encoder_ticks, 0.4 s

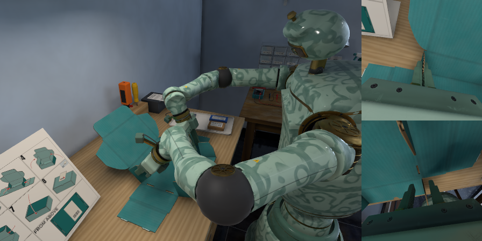R joints 100 4 -92 69 -107 117 33, 472 28 54, -43 5 -90, -10 -100 -1, 34. L joints 112 51 -112 113 -152 65 57, 619 230 58, 67 -5 -74, -10 -100 -2, 2. Torso joints 219. Base. Camera 310 728 576, 26 -83 -49, -95 -30 -1
3191,2089,1003,2836,833,3376,2419,34,3317,2631,773,3334,315,2788,2694,2,219,0,0,2048

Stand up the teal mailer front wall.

3230,2056,967,2730,763,3300,2375,34,3311,2631,773,3332,319,2783,2697,0,219,0,0,2048
